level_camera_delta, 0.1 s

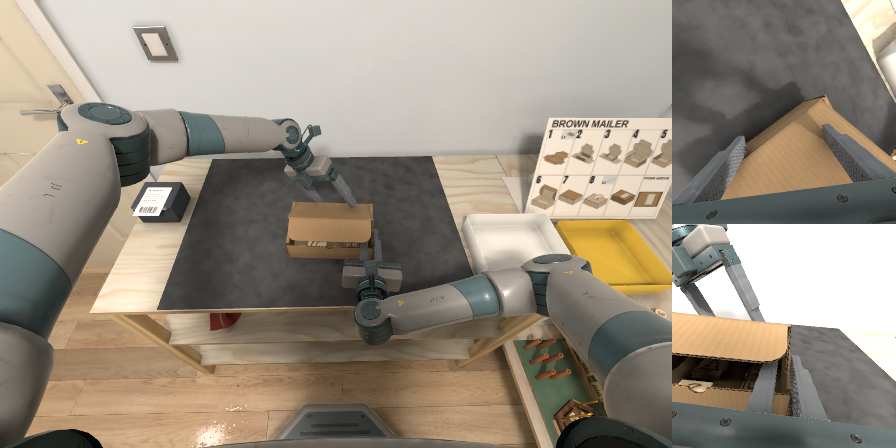R 89 623 452, 6 22 97, 100 3 -7, 18. L -3 632 579, 47 88 -1, 80 -43 -43, 110. Base. Head -1 52. Camera 719, 0 79 62, 100 0 0

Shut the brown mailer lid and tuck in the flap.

R518496466496500500500 L500502499500500501499 B500500500
